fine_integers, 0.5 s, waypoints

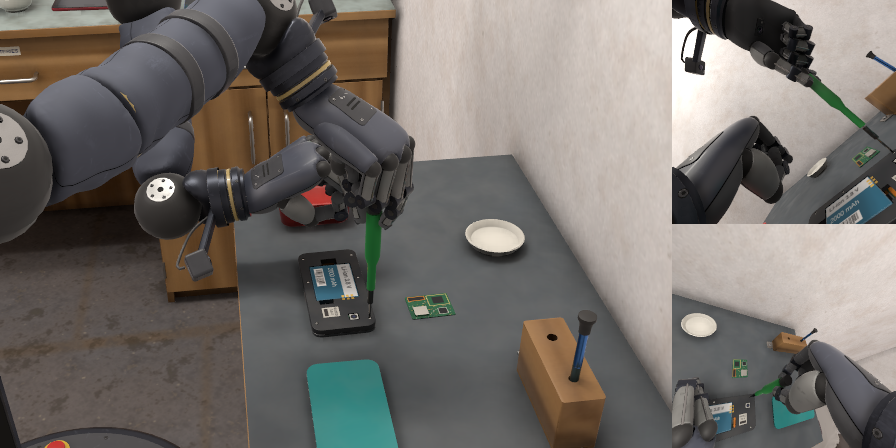R 494 -152 1022, 2 -2 -100, 94 -34 3, 2, tips 16 35 124, 16 59 125, 6 45 63, -10 43 56, -22 42 50. L 485 -37 961, 84 25 -49, -51 3 -86, 0, tips 21 -44 80, 18 -48 125, 6 -43 74, -10 -40 67, -22 -39 60. Base. Camera 509 -868 1489, -6 83 -56, 100 7 -1
49355,-15174,102247,25462,17910,159,195,1553,3506,12396,1593,5894,12515,639,4508,6301,-1026,4291,5580,-2208,4215,5046,48487,-3730,96135,-16083,14338,-6664,0,2092,-4434,8035,1762,-4791,12461,605,-4336,7432,-1008,-3985,6659,-2232,-3868,5992,0,0,0

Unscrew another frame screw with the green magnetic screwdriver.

49362,-15240,102428,25467,17907,153,0,1953,6118,11288,2065,3347,11313,635,4512,6297,-1062,4237,5562,-2168,4216,5036,48487,-3734,96132,-16081,14339,-6662,0,2097,-4401,7983,1723,-4765,12435,602,-4318,7481,-1006,-3985,6650,-2205,-3891,6005,22,-1,-2
